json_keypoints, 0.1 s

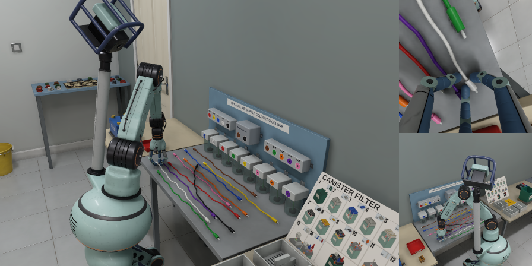R 248 347 13, 0 0 -100, -49 87 0, 19, tips 0 -17 145, 15 9 145, -15 9 145. Base. Camera -397 -1257 871, 46 81 -37, 87 -49 0
{"arm": {"points": [248.5, 346.7, 133.0, 257.7, 329.7, 13.0, 238.8, 363.6, 13.0], "thumb": [0.0, -17.4, 144.9], "index": [15.1, 8.8, 145.0], "middle": [-15.2, 8.5, 144.9]}, "base": [0.0, 0.0, 0.000]}

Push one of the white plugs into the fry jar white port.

{"arm": {"points": [248.6, 346.6, 132.9, 260.6, 324.6, 12.9, 235.9, 368.7, 13.0], "thumb": [0.0, -23.3, 146.8], "index": [20.6, 11.6, 146.8], "middle": [-20.0, 12.0, 146.9]}, "base": [-0.2, 0.0, 0.000]}
